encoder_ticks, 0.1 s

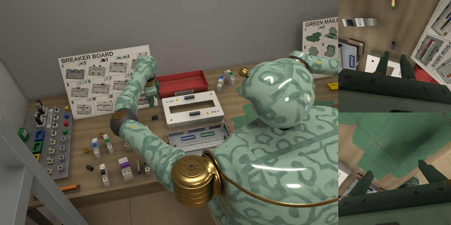R joints 89 73 -77 135 -129 115 -114, 361 -290 953, 0 0 -100, -67 -74 0, 110. L joints 90 26 -77 65 116 -115 -20, 617 207 917, 0 0 -100, 100 -8 0, 28. Torso joints 280. Base. Camera -201 381 1761, 64 -20 -74, -35 -94 -5
3057,2876,1167,3583,583,3353,747,110,3067,2349,1171,2784,3367,745,1825,28,280,0,0,2048

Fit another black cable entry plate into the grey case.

3058,2874,1167,3584,583,3355,749,110,3067,2351,1171,2787,3367,745,1825,28,280,12,-45,2092
